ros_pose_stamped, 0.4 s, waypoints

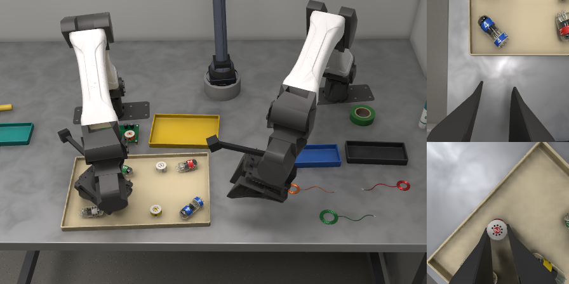R 343 -344 21, -21 -26 -94, -78 63 0, 24. L 418 -21 77, -8 -38 -92, -97 26 -2, 39. Camera 1167 -111 955, -71 5 -70, 9 100 -2
right_pose: {position: {x: 0.3432, y: -0.3442, z: 0.0207}, orientation: {x: 0.425, y: -0.889, z: 0.073, w: 0.155}}
right_gripper: {position: 0.0238}
left_pose: {position: {x: 0.4178, y: -0.0208, z: 0.0769}, orientation: {x: 0.595, y: -0.780, z: 0.127, w: 0.149}}
left_gripper: {position: 0.0388}

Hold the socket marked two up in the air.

right_pose: {position: {x: 0.3394, y: -0.3212, z: 0.0568}, orientation: {x: 0.317, y: -0.938, z: 0.066, w: 0.125}}
right_gripper: {position: 0.0138}
left_pose: {position: {x: 0.4177, y: -0.0209, z: 0.0768}, orientation: {x: 0.595, y: -0.780, z: 0.126, w: 0.149}}
